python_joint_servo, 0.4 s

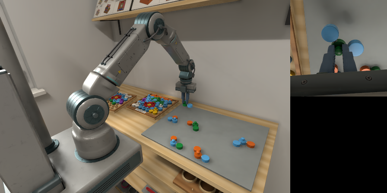R joints 7 47 6 87 -5 46 -10, 638 -33 87, 0 1 -100, 18 -98 -1, 13. Torso joints 540. Base. Camera -123 -471 524, 63 66 -41, 69 -72 -9
arm.servo_j([0.127, 0.812, 0.100, 1.526, -0.088, 0.811, -0.183])
arm.gripper.move(0.013)
torso.move(0.540)
base.move(0.000, 0.000, 0.000)

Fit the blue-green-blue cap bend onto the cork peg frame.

arm.servo_j([-0.075, 0.727, 0.100, 1.700, -0.089, 0.718, 0.001])
arm.gripper.move(0.000)
